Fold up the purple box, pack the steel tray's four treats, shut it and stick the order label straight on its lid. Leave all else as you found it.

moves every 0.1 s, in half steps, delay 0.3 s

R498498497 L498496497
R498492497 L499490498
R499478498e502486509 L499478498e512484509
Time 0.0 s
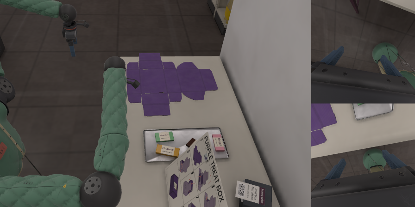C545 R469727471500600500510500401110e468687345 L399729581500600500510500401110e274654588

R497460500e502468509 L498462497e512466509
R496450498e502460509 L498450497e511458507
R498450497e502462509 L498448497e511462507
R499452498e502464509 L499452498e512464509
R499460498e503468508 L499462498e513464510
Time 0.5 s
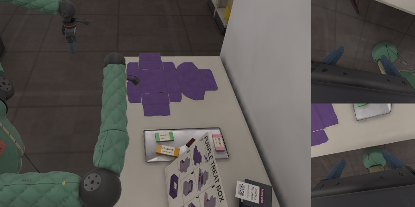C545 R469720471500600500510500401110e467680346 L399722581500600500510500401110e273648588

R499474498e505472506 L499474498e514466512
hold
hold
R498498497
hold
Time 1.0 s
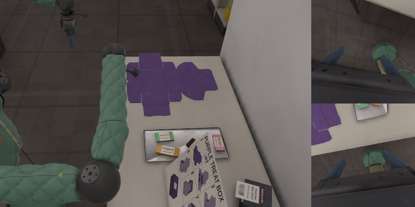C545 R469712471500600500510500401110e468672345 L399714581500600500510500401110e274638588

hold
B500501499
B502506498
B504514495
B506522492
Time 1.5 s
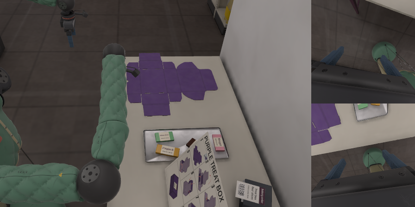C545 R469712471500600500510500401110e468672345 L399714581500600500510500401110e274639588

B508529489
B510534487
B512540485
B514545484
B515548483
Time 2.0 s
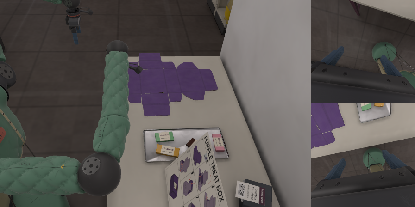C545 R473712479500600500507500400110e467672354 L407714592500600500507500400110e282639603

B515550482
B515550481
B515549482
L496494495 B514547483
B513544484
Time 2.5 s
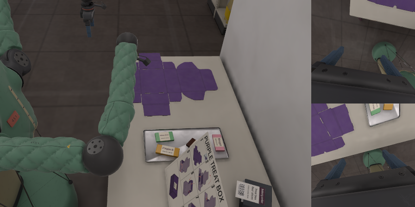C545 R482712495500600500500500400110e468672370 L423714611500600500500500400110e299639631

B512540485
B510535487
B508529489
B506522492
B504513495
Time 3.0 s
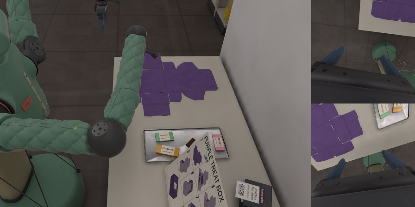C545 R490712508500600500495500400110e469672384 L439714628500600500495500400110e316639654

B502505498
hold
hold
hold
hold
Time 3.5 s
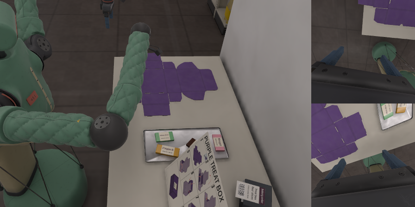C545 R493712511500600500493500400110e470672388 L443713632500600500493500400110e321639661

hold
hold
hold
L532522503501514502460
R500500500500496500460 L569550510502530503460
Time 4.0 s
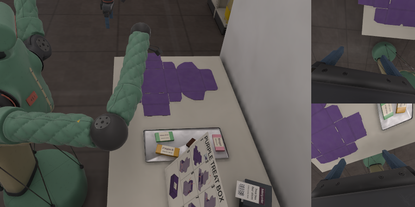C545 R493712512500600500493500400110e470672388 L443714633500600500493500400110e321639661

R521518507498478501460 L592570514502540503460
R537534512497458502460 L601574515504544502460
R545542513497446502460 L598572515504544502460e625582550
R547542512497442502460 L590564511504540502460e616584542
R540538509497450502460 L573550506503534500470e596580532
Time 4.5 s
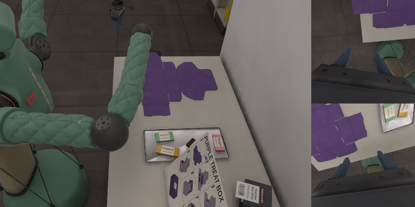C545 R497716513499600498509499400064e472676391 L462727635497600502466501406049e344651672

R533532507497462502476 L556536504503526500500
R528526506498470501500 L545526503503520500500
R526524508498472501500 L542522502502520499500e560578519
R531528507498472501500 L544524504502520499500e559572515
R530528509498474501500 L542524502502518499500e557534501
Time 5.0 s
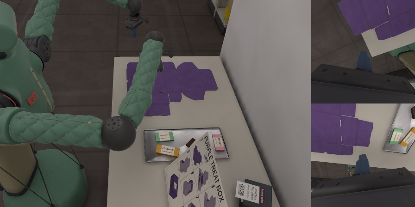C545 R508726516497600495549497413000e476684397 L481741638496600505441502419000e365668679

R529526508500476500500 L540518499503516500500e557478486
R525524506500476500500 L539514498503516500500e562440472
R525524503498476501500 L539514498502516499500e561428465
R525526506498476501500 L539516498500516500500e565432462
R534532511498470501500 L552514495501520502500e582422449
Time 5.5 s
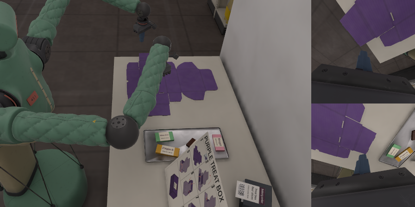C545 R517734519497600493569497428000e478689402 L494748639496600507428502430000e378671679

R544542514498460501500 L571516490501526502500e607410429
R551554514497454502500 L585516485503532500500e623414414
R554560514497450502500 L596510476503536500500e624448421
R553564517497444502500 L602500469503538500500e624488434
R551570516497438502500 L597520468504540502500e618516446
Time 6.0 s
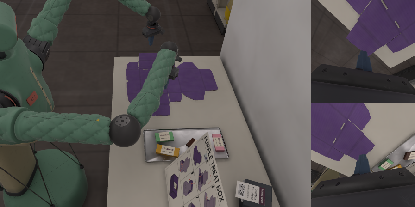C545 R528746522497599490589498454000e480695410 L511754637496600509415502448000e399648663

R547574514497436502500 L578556473504542502500e611538457
R534574511498452501500 L549576482501540502500e586548471
R519568505500476500500 L518574494501532502500
R507554502 L499558498502520499500
R502536499e502524519 L494538499500508497500
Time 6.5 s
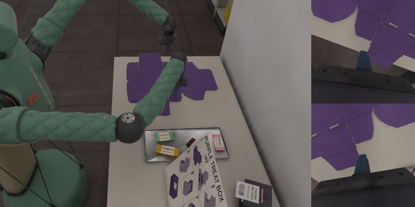C545 R541766526500599486600501504000e482705421 L534765630497599513402500483000e425650650

R499522498e501514517 L494522499
R498516497e499518518 L496516498
R497510500e501518517 L499508498
Re501514517 Le522516493
hold
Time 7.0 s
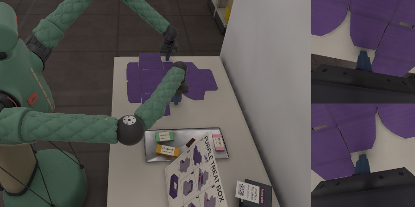C545 R543777526501599486600500508000e482710422 L534777630499599513400500492000e428655651

hold
R498502501 L499502498
R498502507 L501502492
R498500514 L502500483
R499500521 L502500476500500500500
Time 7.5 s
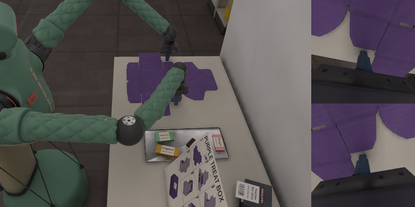C545 R543777526501599486600500508000e482710423 L534777630499599513400500492000e429656651

R499498521 L502498473
R497486515 L500486477
R494472512 L500472480
R490456520504498499500 L499456476494500499500
R491448527507498499500 L497446470492500499500e504492495
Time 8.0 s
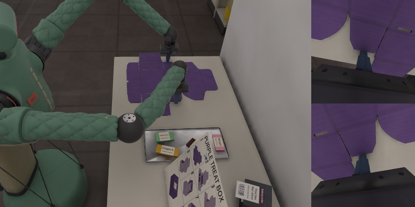C545 R543776529501599485600501507000e482710426 L535776627498599515400500492000e431655649

R488450537513500500500 L498448461489500499500
R489460541514500502500 L501456456486500498500
R492472545516500501500 L502470453484500499500
R496478546516500501500 L503478455484500499500
R495490552514500502500e500514543 L503488445486500498500
